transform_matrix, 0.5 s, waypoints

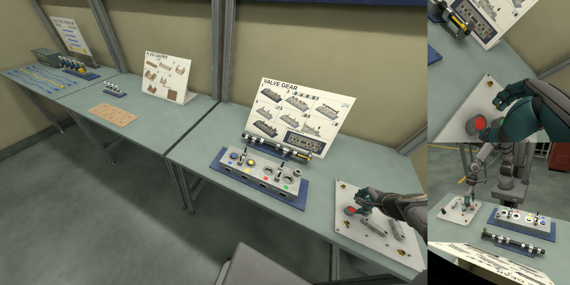R 451 -129 66, 0 0 -100, 100 -9 0, 39, tips 13 14 104, 20 65 105, 6 65 105. Base. Camera 10 198 596, 62 35 -71, 49 -87 0
matrix: 0.093 0.996 0.002 0.451 0.996 -0.093 -0.004 -0.129 -0.003 0.002 -1.000 0.066; gripper: 0.039; thumb: 0.013 0.014 0.104; index: 0.020 0.065 0.105; middle: 0.006 0.065 0.105
base: 0.000 0.000 0.000

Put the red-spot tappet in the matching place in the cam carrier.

matrix: 0.093 0.996 -0.002 0.450 0.996 -0.093 0.004 -0.128 0.003 -0.002 -1.000 0.028; gripper: 0.024; thumb: 0.013 0.022 0.105; index: 0.020 0.058 0.105; middle: 0.006 0.057 0.105
